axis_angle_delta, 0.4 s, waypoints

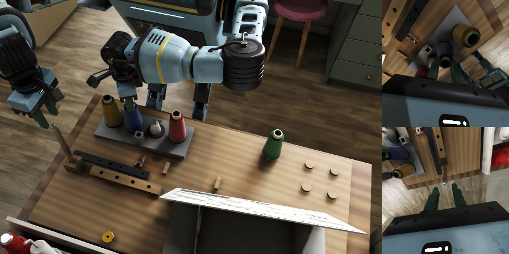R 583 -133 266, 0 1 -100, 100 -1 0, 32. L 398 -12 149, 0 -1 -100, -85 -52 1, 26. Base. Camera 985 360 966, -56 -17 -81, -30 95 0

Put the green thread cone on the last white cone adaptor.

right position: 0.0 0.0 0.0
left position: 0.0 0.1 0.6; rotation: -0.42 0.90 -0.12 0.1; gripper: 4.0
base: 0.0 0.0 0.0
